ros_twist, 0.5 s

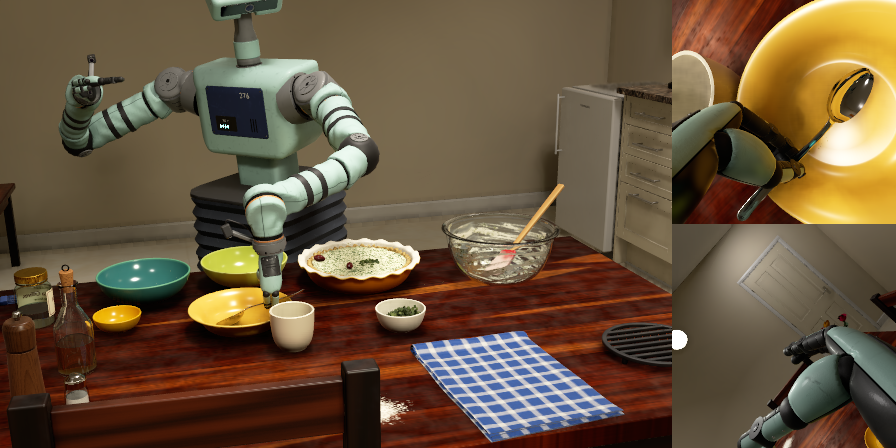R 469 -73 1222, -4 98 17, 100 4 1, 81, tips 13 -10 103, 18 89 104, 3 90 105. L 519 399 809, -46 -37 -81, -54 -60 58, 2, tips 14 -32 105, 18 -47 106, 5 -47 105. Camera 1725 1348 1405, -81 -52 -28, -54 84 -3

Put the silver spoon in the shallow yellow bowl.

right_twist: {linear: {x: 0.000, y: 0.000, z: 0.000}, angular: {x: 0.00, y: 0.00, z: 0.00}}
right_gripper: {position: 0.081}
right_thumb: {thumb_x: 0.000, thumb_y: 0.000, thumb_z: 0.000}
right_index: {index_x: 0.000, index_y: 0.000, index_z: 0.000}
right_middle: {middle_x: 0.000, middle_y: 0.000, middle_z: 0.000}
left_twist: {linear: {x: 0.000, y: 0.000, z: 0.000}, angular: {x: 0.00, y: 0.00, z: 0.00}}
left_gripper: {position: 0.023}
left_thumb: {thumb_x: -0.002, thumb_y: 0.019, thumb_z: -0.002}
left_index: {index_x: 0.000, index_y: -0.021, index_z: -0.001}
left_middle: {middle_x: -0.003, middle_y: -0.019, middle_z: 0.001}
